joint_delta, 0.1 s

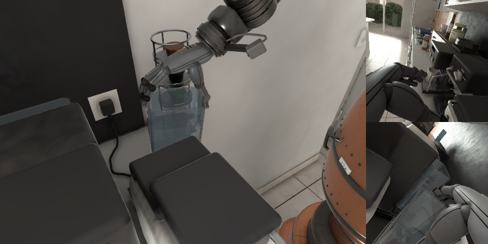R joints -39 53 -14 88 84 1 -78, 570 174 1164, 11 27 -96, 89 41 21, 81, tips 14 -17 99, 18 96 100, 3 95 101, -10 97 97. L joints 59 -2 -8 134 104 49 -80, 339 463 1247, 76 -45 -47, -51 -86 0, 81, tips 13 10 103, 18 -89 104, 3 -89 105, -11 -90 102. Torso joints 280. Camera 452 526 1425, 22 -74 -63, -97 -25 -4

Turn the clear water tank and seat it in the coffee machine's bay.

R518534491424328597612500t499527506i499480505m501490501r500495502 L500498500500498499503500 T499
